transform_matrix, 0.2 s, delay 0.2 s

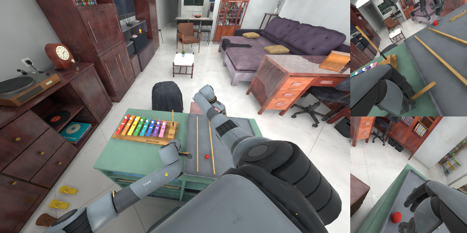R 484 -632 65, -1 1 -100, -70 -71 0, 32, tips 17 22 123, 26 71 125, 6 71 124, -13 40 67. L 393 -234 25, -8 -11 -99, -83 55 1, 3, tips 16 -36 124, 24 -55 125, 6 -56 124, -13 -41 58. Base. Head -32 46. Camera 119 -43 681, 59 -37 -72, -53 -85 0
right matrix: 0.715 -0.699 -0.010 0.484 -0.699 -0.715 0.009 -0.632 -0.013 0.001 -1.000 0.065; gripper: 0.032; thumb: 0.017 0.022 0.123; index: 0.026 0.071 0.125; middle: 0.006 0.071 0.124; ring: -0.013 0.040 0.067
left matrix: -0.549 -0.832 -0.079 0.393 -0.825 0.555 -0.106 -0.234 0.132 0.007 -0.991 0.025; gripper: 0.003; thumb: 0.016 -0.036 0.124; index: 0.024 -0.055 0.125; middle: 0.006 -0.056 0.124; ring: -0.013 -0.041 0.058
base: 0.000 0.000 0.000
head: -0.557 0.802

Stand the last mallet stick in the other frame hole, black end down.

right index: 0.025 0.072 0.125; ring: -0.013 0.040 0.066
left matrix: -0.549 -0.832 -0.079 0.392 -0.825 0.555 -0.106 -0.234 0.132 0.007 -0.991 0.036; gripper: 0.000; thumb: 0.018 -0.048 0.120; index: 0.023 -0.048 0.122; middle: 0.006 -0.051 0.122; ring: -0.013 -0.041 0.057
head: -0.556 0.802
